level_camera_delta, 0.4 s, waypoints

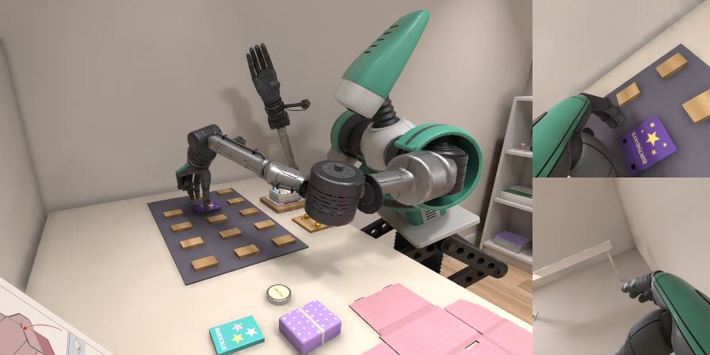R 1 -31 942, -15 -39 -91, -26 -87 42, 96, tips 15 -12 123, 21 106 124, 4 106 125, -13 107 122, -28 104 102. L -188 324 813, -1 100 2, 54 3 -84, 71, tips 15 -4 125, 24 -89 125, 7 -90 126, -9 -40 66, -21 -39 59. Base. Camera 362, 0 31 95, 100 1 0

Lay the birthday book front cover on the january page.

R500500500501500500500t500500500i500500500m500500500r500500500l500500500 L502516500500501501493t500497500i500504500m500504500r500500500l500500500 B500501500
